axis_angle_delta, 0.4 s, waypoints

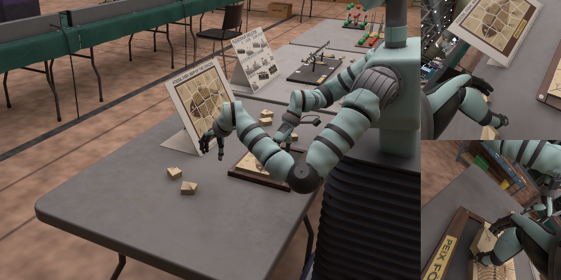R 336 154 73, 0 0 -100, 38 92 0, 46, tips 13 10 104, 18 69 105, 3 70 106. L 521 304 103, 0 0 -100, -94 34 0, 56, tips 13 -5 105, 18 -73 105, 3 -74 106. Base. Camera -55 1443 771, 41 -80 -44, -88 -47 2

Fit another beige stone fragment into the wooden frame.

right position: -1.7 5.1 -0.7; rotation: 0.04 0.02 1.00 16.2; gripper: 3.2; thumb: 0.1 1.7 -0.3; index: 0.0 -0.8 -0.1; middle: 0.0 -0.9 -0.1
left position: 0.0 0.0 0.0; gripper: 5.6; thumb: 0.0 0.0 0.0; index: 0.0 0.0 0.0; middle: 0.0 0.0 0.0
base: 0.0 0.0 0.0
